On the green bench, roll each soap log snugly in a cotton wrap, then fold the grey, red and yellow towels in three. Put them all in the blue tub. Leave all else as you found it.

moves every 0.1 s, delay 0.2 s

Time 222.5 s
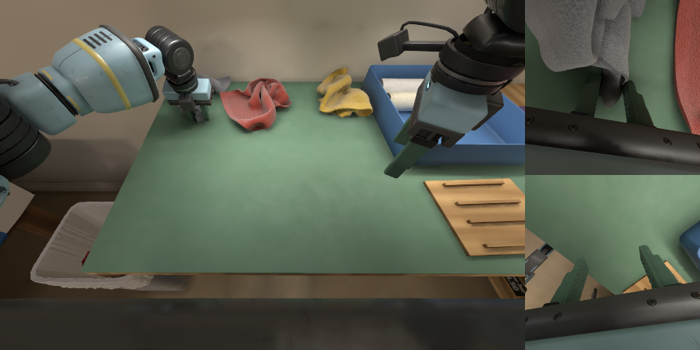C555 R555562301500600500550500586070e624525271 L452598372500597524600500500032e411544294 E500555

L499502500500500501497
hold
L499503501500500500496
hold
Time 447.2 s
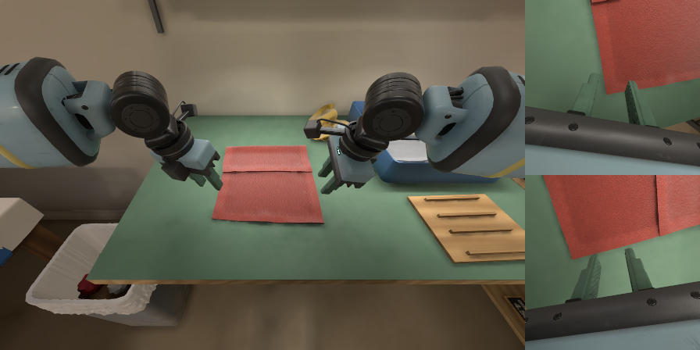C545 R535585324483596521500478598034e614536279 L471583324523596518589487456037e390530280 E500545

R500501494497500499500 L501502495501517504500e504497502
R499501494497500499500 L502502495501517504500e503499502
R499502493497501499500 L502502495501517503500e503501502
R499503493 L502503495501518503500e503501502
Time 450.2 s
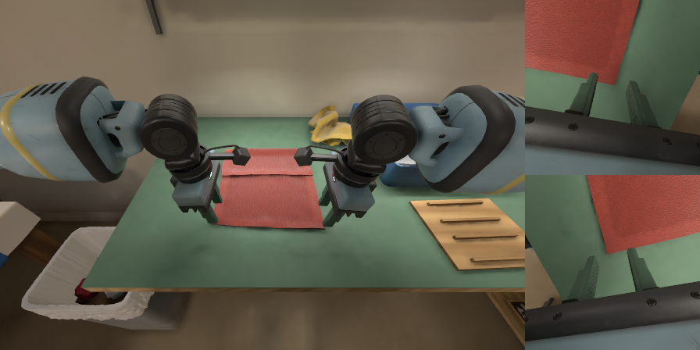C545 R533590307490599506501494600040e612538280 L474590310511599505496506400040e395532284 E500545

R500500486 L500500487e497496498 B513499500
R500501485 L500500485500501500500e497495497 B514499500
R499500484 L499499484 B515499501
R499500485e503497498 L499500485 B516499501
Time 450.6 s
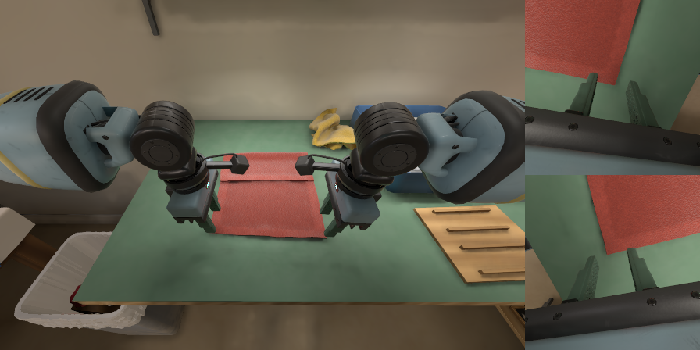C545 R533591301490599506501494600040e614538279 L474590304511599505495506400040e394531283 E500545

R499500484e502495498 L499500484 B516499501
R499500484 L499500483 B516499501
R499500483 L499500484 B516499501
R499501483499501500500 L499500484 B516498500
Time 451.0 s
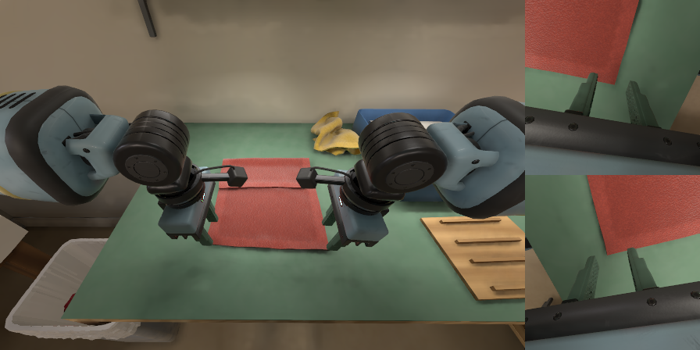C545 R533591294490599506501494600040e615537278 L474590297511599505495506400040e392530281 E500545

R499501484 L500500484 B516498500
R500500485 L500500485 B516499501
R499500485 L499500485 B515499501
R498500486 L499500487 B513499501
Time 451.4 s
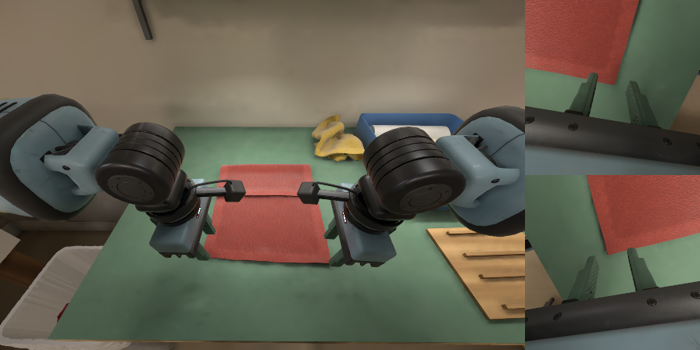C545 R532591287490599505502495600040e615537278 L473590290511599505495506400040e391530281 E500545

R499500487 L500499487 B512499500
R500500488 L500499488 B512499500
R499500490 L499500490 B511499500
R499500492 L499500492 B509500501
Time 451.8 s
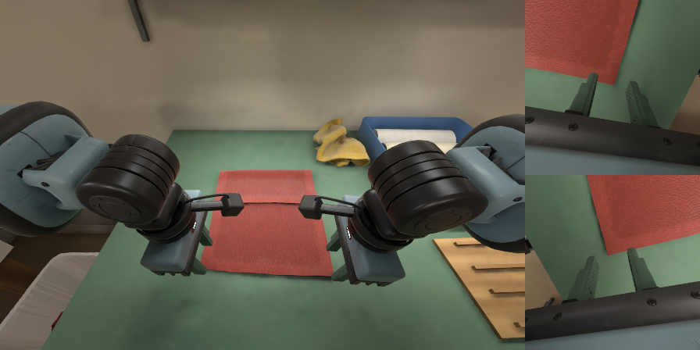C545 R532591281490599505502495600040e615537278 L473590285511599505495506400040e391530280 E500545

R500500492 L500500493 B507500501
R500499493 L500500493500501500500e500497500 B506500500
R500500496 L500500495e500495499 B504499500
R500501498 Le500499500 B502499500
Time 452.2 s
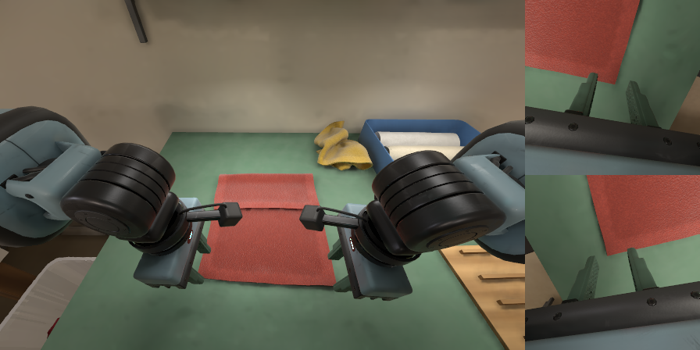C545 R532591278490599505502495600040e615537278 L473591282511599505494506400040e391530280 E500545

R500500498
L500499499
hold
L500500500
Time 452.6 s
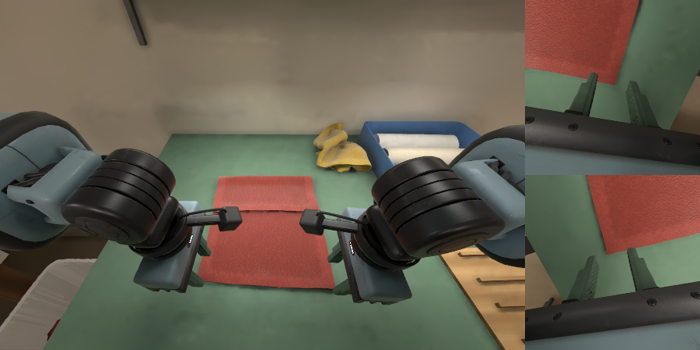C545 R532592278490599505502495600040e615537278 L473591281511599505494506400040e391530280 E500545

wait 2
R499504500 L500504500
R498508500 L500508500
R498511500500499499500 L500511500
R498513500 L499512500500500501500
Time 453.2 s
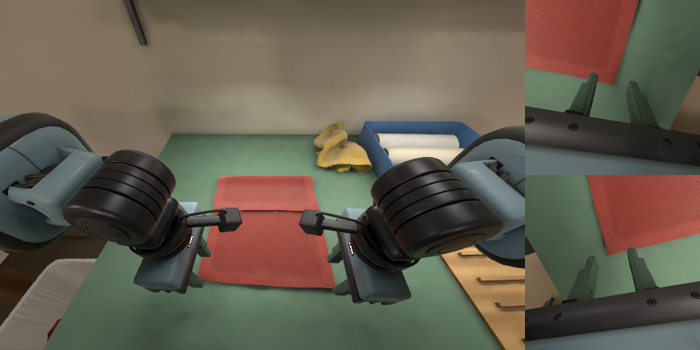C545 R532593278490599505502495600040e614538279 L473593281511599505494506400040e391531281 E500545

R498514499 L499513500
R498514500500500499500 L500513500
R498512500500499499500 L500512500
R498509500 L500509500500500501500
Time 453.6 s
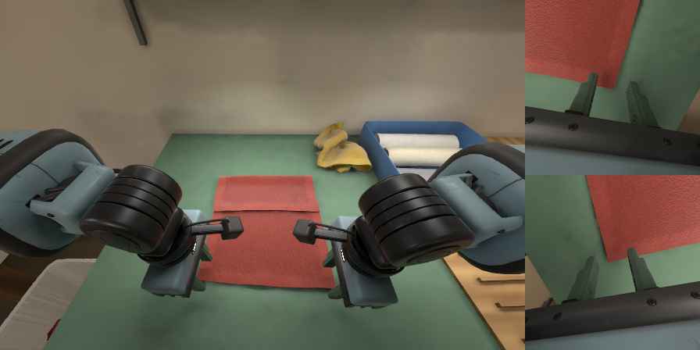C545 R531599277490599505501495600040e613542280 L473598281510599505494505400040e391535281 E500545

R499505500 L500505500
hold
hold
hold
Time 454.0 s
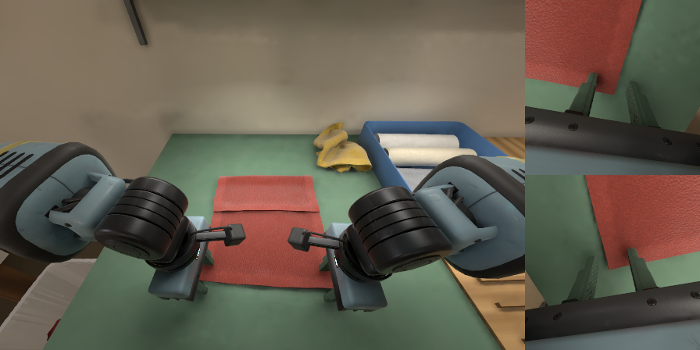C545 R530602277491599505500495600040e612544280 L473601281509600505494505400040e392536282 E500545

hold
R500501500 L500501500
R500502500 L500502500
R500502500 L500503500
R500502500
R500502500 L500502500
R499502500 L500502500
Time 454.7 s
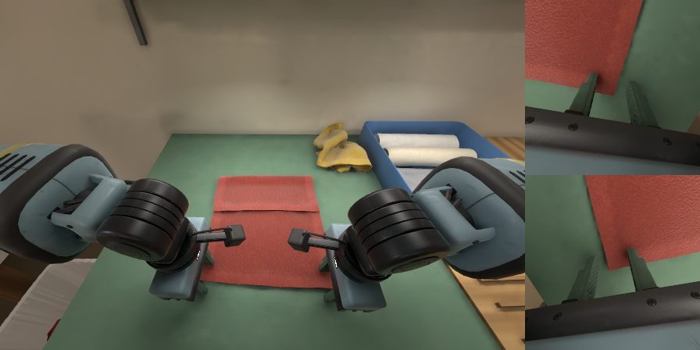C545 R530603277491599505500495600040e612544280 L473602281509600505494505400040e392537282 E500545

R499502500 L500502500
R500502500 L500502500
R500502500 L501502500
R500502500 L501503500
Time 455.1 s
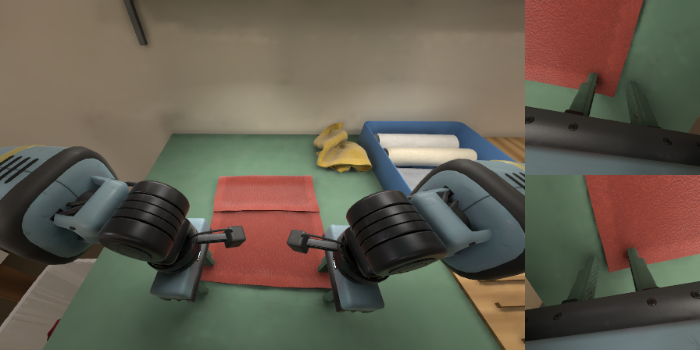C545 R530604277491599505500495600040e612545281 L473603281509599505494505400040e392537282 E500545

R500503501
R500503501500500500496 L500502501499500500496
R500502502 L500502502
R500502502499500500496 L500502503500500499496
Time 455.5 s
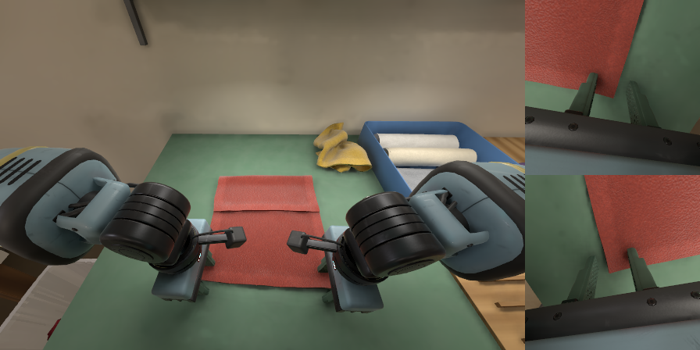C545 R530604278491599505500495600040e612545281 L473603282508600505494506400040e392537282 E500545

R500502502 L500502502500500499496
R500502502500500500496 L500502503
R500502503 L500502502499500500496
R500502502499500500496 L500502503
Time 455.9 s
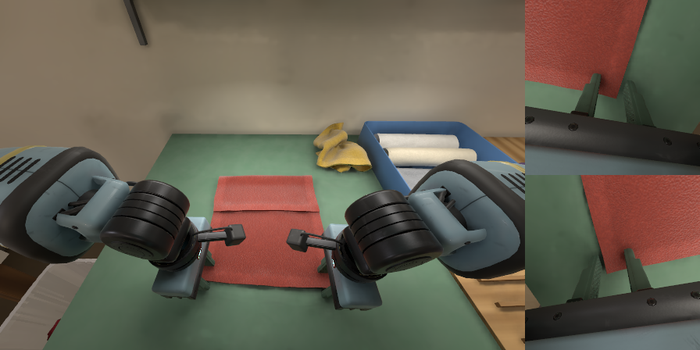C545 R530604279491599506501494600029e612545281 L473603283509599505494506400032e392538282 E500545

R500501503 L500502502499500500496
R500502502500500500496 L500502503
R500502503500500500500 L500502502500500500496
R500502503500500500495 L500502503
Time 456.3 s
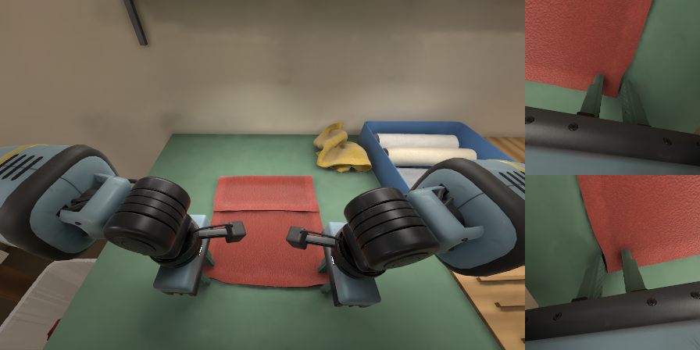C545 R530604280491599506501495600021e612545281 L473603283509599505494505400024e392538282 E500545

R500502504 L500502503500500501496
R500502504500500500492 L500502504
R500502506500500500492 L500502505499500500496
R500502505 L500502506
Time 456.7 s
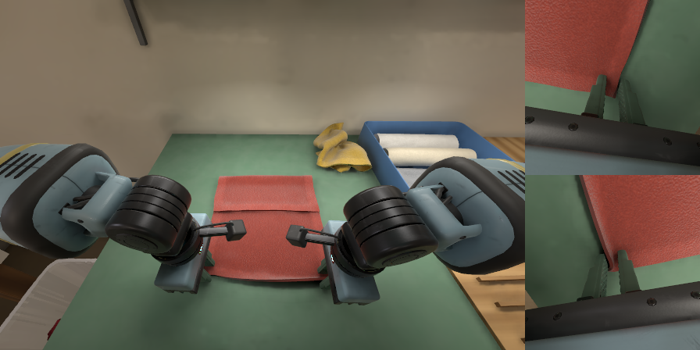C545 R530604281491599506501494600010e612545281 L473603284509599505494506400018e392538283 E500545

L499502504500500500496
hold
R501502502500500500500 L500503502500500500497
L500503502
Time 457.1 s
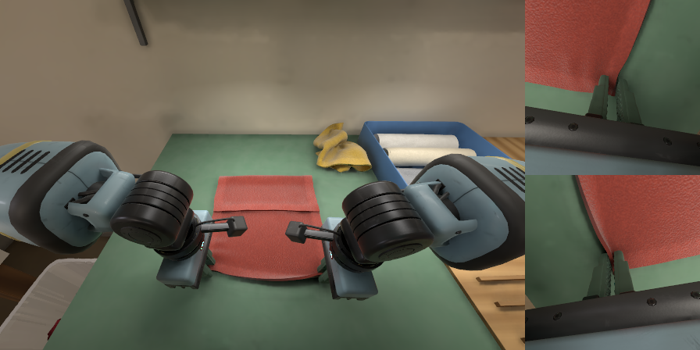C545 R530604282491599505501495600007e612545281 L473603286509600504494505400012e392538282 E500545

L500503502500500500497
hold
hold
R500501503 L500503502
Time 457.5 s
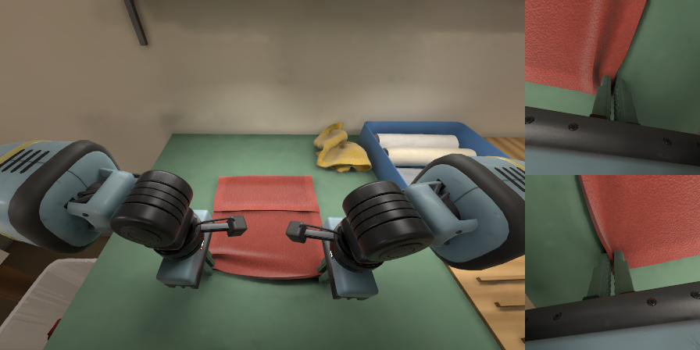C545 R530604282491599505500495600007e612545281 L473603286509600504494505400006e392538282 E500545

L500502502500500500497
R500501502
R501500501 L499504500
hold
R500500501500500500495
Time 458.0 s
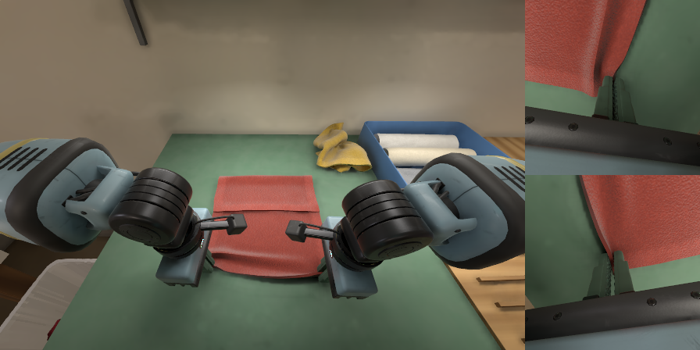C545 R530604282491599505501495600007e612545281 L473602286509599505494505400003e392537282 E500545

R500499501 L499503499500500500505
R500498502 L499501500
R500496503 L499498501
R500493503 L500495502
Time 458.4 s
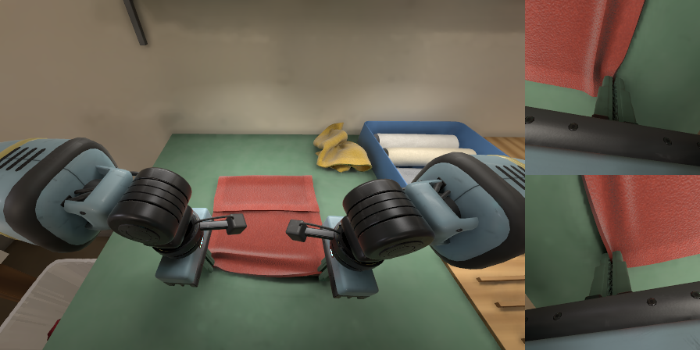C545 R530603282491599505501495600003e612544281 L473602286510599505494506400003e391537282 E500545

R500490504 L500492503
R500490504 L500490505
R500494503
R500498501 L500498501
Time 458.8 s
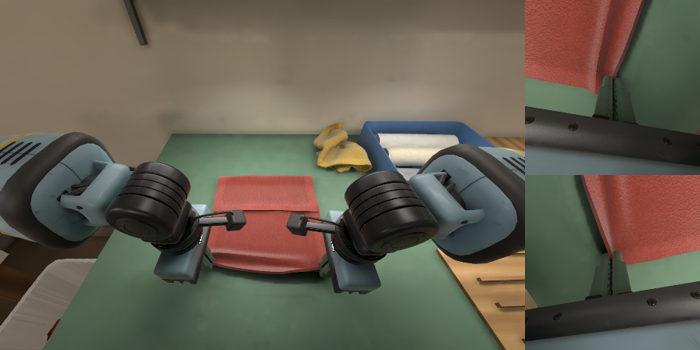C545 R530600283491599505501495600003e612542280 L473599287509599505494505400003e391535282 E500545

hold
hold
hold
hold
R500496503 L500496503
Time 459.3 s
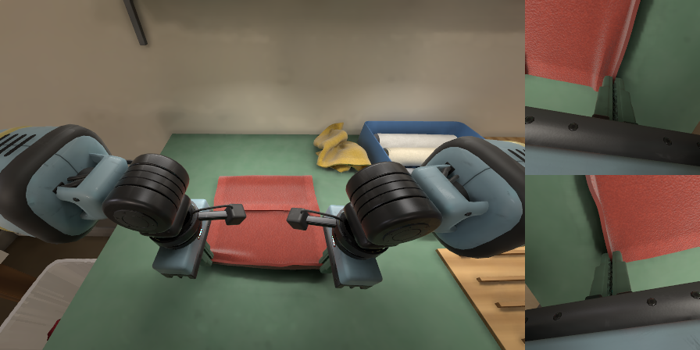C545 R530599284491599505501495600003e612542280 L473598288509599505494505400003e391535282 E500545

R500491506 L500492506499499500500
R500489508499501501500 L499489507
R500489508 L499489508
R501488509499501500500 L500488509
